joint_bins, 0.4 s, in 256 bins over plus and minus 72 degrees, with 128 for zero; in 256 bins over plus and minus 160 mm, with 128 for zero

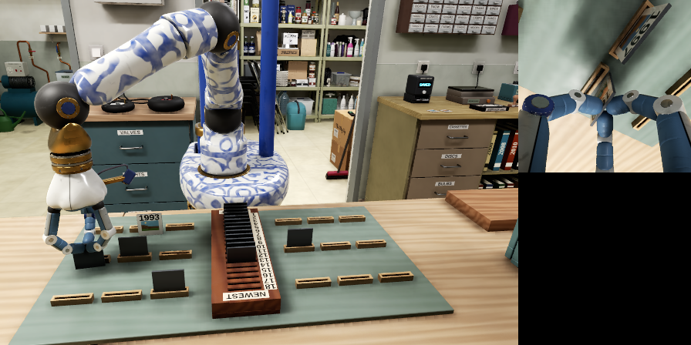R joints -1 43 -49 90 39 62 -63, 505 -266 50, 6 1 -100, 100 7 6, 6, tips 0 -11 133, 9 5 134, -9 6 133. Torso joints 508. Base. Camera 1072 -52 414, -92 15 -37, 15 99 2

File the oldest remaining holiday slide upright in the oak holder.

128 126 127 126 126 131 130 0 128 131 127 127 127 126 130 126 126 128 128 128 128
